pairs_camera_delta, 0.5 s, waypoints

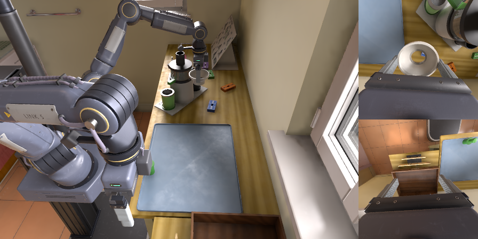R -92 147 498, 4 76 65, 7 -65 76, 110. L 100 -229 1250, 5 76 65, 12 -65 75, 101. Base. Camera 909, -5 -76 -65

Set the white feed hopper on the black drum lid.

R: position x=+0 y=+0 z=+0 rotation rx=+0.0 ry=+0.0 rz=+0.0 | L: position x=-78 y=-170 z=+28 rotation rx=-0.3 ry=-0.5 rz=-0.6 grip=-10 | base forward=+0 left=+0 turn_left=+0.0
